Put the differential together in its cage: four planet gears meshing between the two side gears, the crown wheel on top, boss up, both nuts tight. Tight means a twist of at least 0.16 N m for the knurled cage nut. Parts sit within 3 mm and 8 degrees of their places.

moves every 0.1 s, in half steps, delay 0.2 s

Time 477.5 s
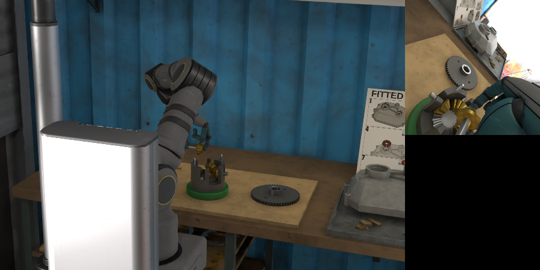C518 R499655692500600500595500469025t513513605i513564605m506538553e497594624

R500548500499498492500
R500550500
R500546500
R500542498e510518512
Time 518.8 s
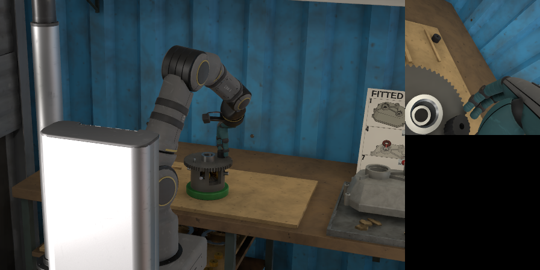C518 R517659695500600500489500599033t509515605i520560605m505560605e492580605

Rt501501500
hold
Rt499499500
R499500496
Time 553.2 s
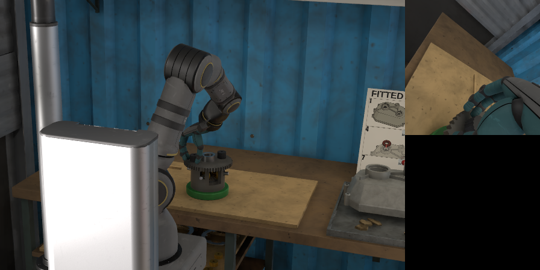C518 R497659679500600500428500569031t514520604i520560605m506566606e496579596

R509502548t499499500m499490499
R474500553m499492499
R457500530i498493500m500498500
R462500496i499498500m500502500
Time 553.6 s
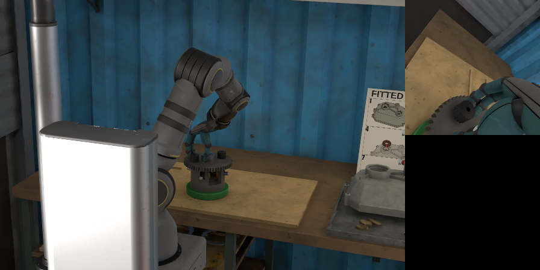C518 R501659685499600500428500569031t513519605i521563605m506560605e501583601

R469500475
R468500469i500501500
R493500454t507505500
R525500443t508509500
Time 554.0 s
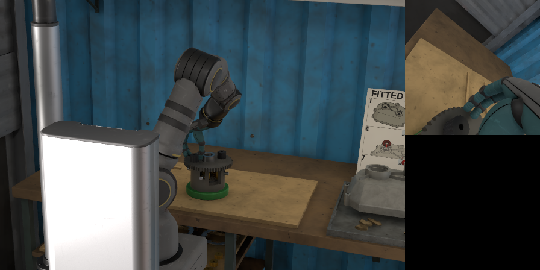C518 R495659686500600500428500569035t507512604i519560605m505560605e498581600

R542500466t505508499
R540500502t501502500
R538500530t499499500
R539502538m499492499
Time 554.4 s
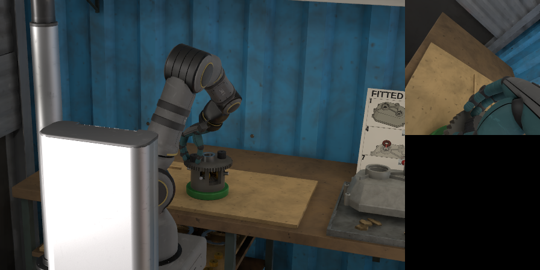C518 R497659679500600500428500569031t514520604i520561605m506566606e496579597

R509500548m499490498
R474500551i499494499m499492498
R457500530t499500500i499493499m500499500
R466500497i500498500m500502501
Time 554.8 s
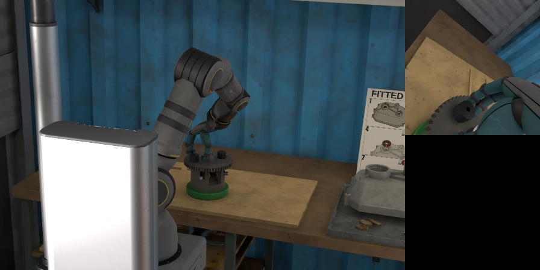C518 R501659685499600500428500569031t513518604i520563606m505559605e501583601

R492500474
R507500471i500501500
R509500479t506504500m500501500
Rt505504500
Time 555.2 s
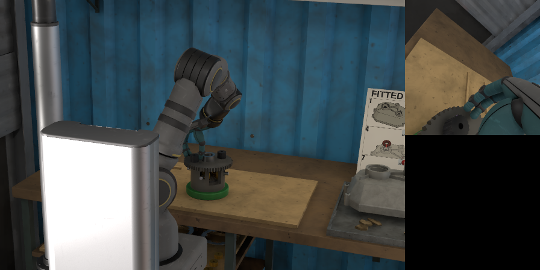C518 R496659686500600500428500569032t509515604i520560605m505560605e499581600

Rt501501500
hold
Rt499499500
R503500494
R502500472
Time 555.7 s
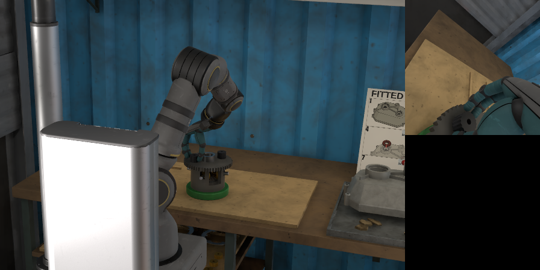C518 R497659684500600500428500569030t513519604i520561605m505561605e498581599

R505500454
R510500471
R518500503m500496499
R532502527m500492498
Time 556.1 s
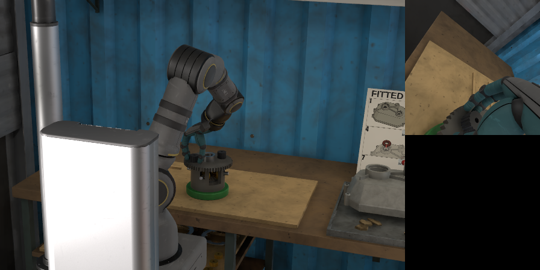C518 R497659679500600500428500569034t513518604i520561605m505568607e495579596

R537500536m499490498
R509500546m499489497
R474500551i499493500m499491498
R457500530i499493499m500499500
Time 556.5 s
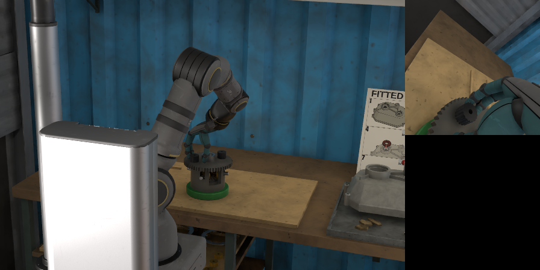C518 R501659684500600500428500569032t513518605i521566606m505560605e500582600

R462500498i500498500m500503501
R469500475
R471500467t504504500i500501500
R493500452t507506500
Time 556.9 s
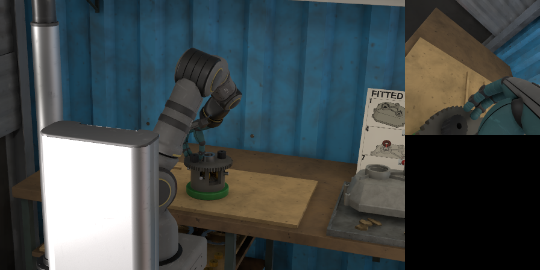C518 R496659686500600500428500569034t507513604i520560605m505560605e499581601

R525500445t508509499
R541500468t504507499
R540500502t500501500
R540502528
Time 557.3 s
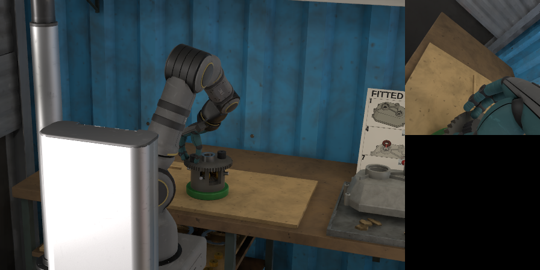C518 R497659679500600500428500569031t515519604i520560605m505564606e495579596

R541502539t498498500m499493499
R509500548t499499500m499490498
R472500552m500492498
R457500528i498493499m500499500
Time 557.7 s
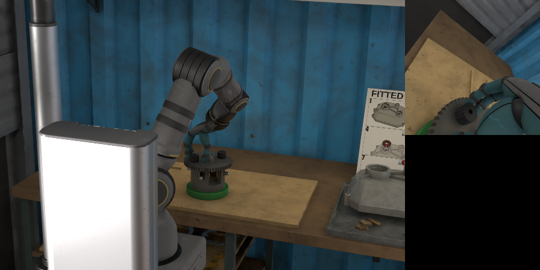C518 R501659684499600500428500569033t513518604i521566606m505561605e500582600

R462500496i499498500
R469500475m500502501
R470500469t504504500i500501500
R493500454t507506500m500501500
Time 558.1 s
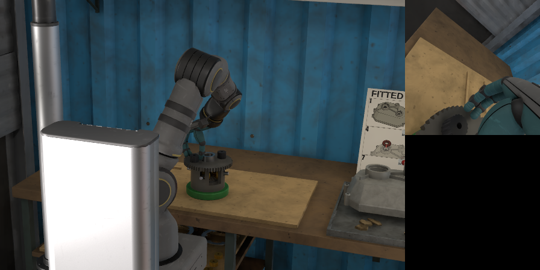C518 R496659686500600500428500569034t507513604i519560605m505560605e499581601

R525500445t507510500
R542500466
R540500502t500501500
R540502528t499499500
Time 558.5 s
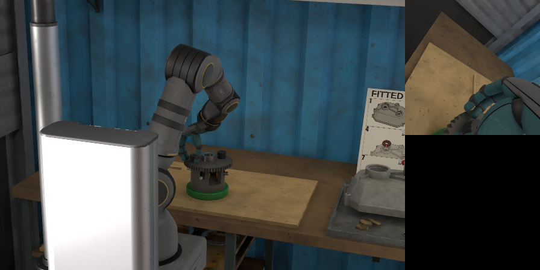C518 R497659679500600500428500569031t514519604i520561605m506564606e495579596

R541502539m499493499
R509500548t499499500i500499500m499490498
R472500550i499493500m499492498
R455500528i499493500m500499500
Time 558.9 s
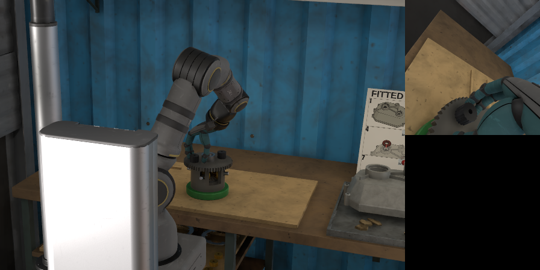C518 R501660684499600500428500569032t513519604i521566605m505561605e500582600

R462500496i500498500
R469500477m500502501
R470500469i500501500
R493500454t507506500m500501500
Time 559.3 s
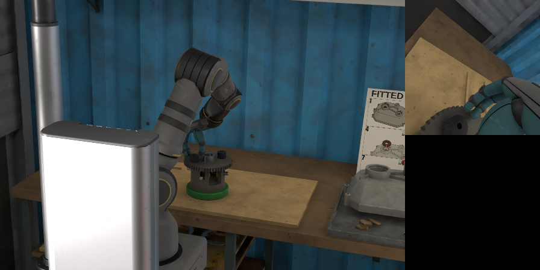C518 R496660686500600500428500569034t507513604i520560605m505560605e499581601

R525500443t508509500
R544500466t505507500
R540500502t500502500
R538502530t499499500
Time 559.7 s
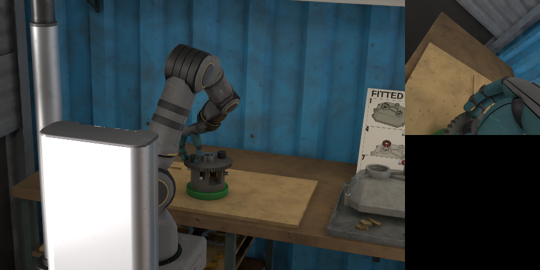C518 R497660678500600500428500569031t514519605i520560605m506564606e495579596

R539502538m499492499
R509500548t499499500m499490498
R474500551i498494499m499492498
R457500530i499493499m500499500
